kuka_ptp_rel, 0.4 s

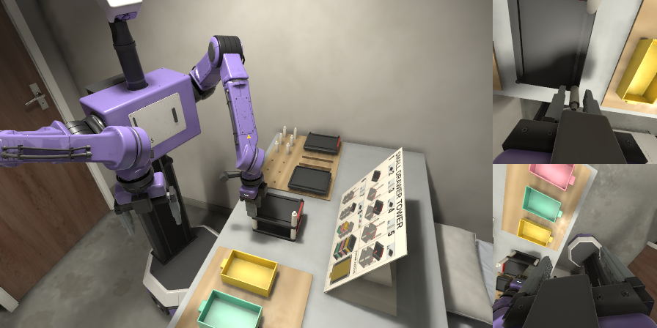R joints 145 52 47 104 87 106 -139, 474 -267 327, 0 0 -100, -58 -82 0, 94. L joints 133 -10 24 95 -6 -46 69, 491 50 112, 1 0 -100, 33 -94 0, 36. Torso joints 768. Base. Camera 941 -434 821, -55 57 -62, 75 65 -7

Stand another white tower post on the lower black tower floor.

R: PTP_REL {A1 -0.02, A2 -0.11, A3 0.06, A4 0.00, A5 0.04, A6 0.01, A7 0.09}
L: PTP_REL {A1 8.63, A2 6.59, A3 -0.74, A4 7.18, A5 0.74, A6 -3.30, A7 -2.38}
